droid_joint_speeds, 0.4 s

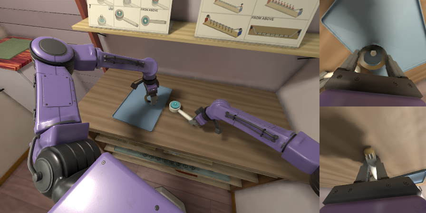R joints 90 9 69 75 -63 -53 -2, 541 94 18, 9 41 -91, -97 22 0, 22. L joints 131 54 29 98 -48 -74 12, 509 362 80, 0 1 -100, 58 82 0, 76. Torso joints 763. Base. Head 33 51. Camera 113 42 623, 53 34 -78, 55 -84 0

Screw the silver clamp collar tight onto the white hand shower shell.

[0.00, 0.00, 0.00, 0.00, 0.00, 0.00, 0.00, 0.90, -0.25, -0.62, 0.16, -0.33, 0.33, 0.13, 0.75, 0.30, 0.000, 0.000, 0.000, 0.000, 0.00, 0.00]
